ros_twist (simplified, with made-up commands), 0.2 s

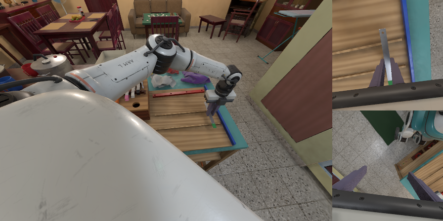R 304 -319 496, 0 0 -100, 0 100 0, 128. L 586 118 71, 1 1 -100, 71 -71 0, 17. Base. Head 42 52. Camera 126 50 586, 46 41 -78, 67 -74 0

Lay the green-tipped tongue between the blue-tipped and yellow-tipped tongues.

right_twist: {linear: {x: 0.000, y: 0.000, z: 0.000}, angular: {x: 0.00, y: 0.00, z: 0.00}}
right_gripper: {position: 0.128}
left_twist: {linear: {x: -0.120, y: 0.180, z: 0.100}, angular: {x: -0.01, y: -0.02, z: 0.04}}
left_gripper: {position: 0.000}
cmd_vel: {linear: {x: 0.000, y: 0.000}, angular: {z: 0.00}}
head: {pan: 0.00, tilt: 0.00}
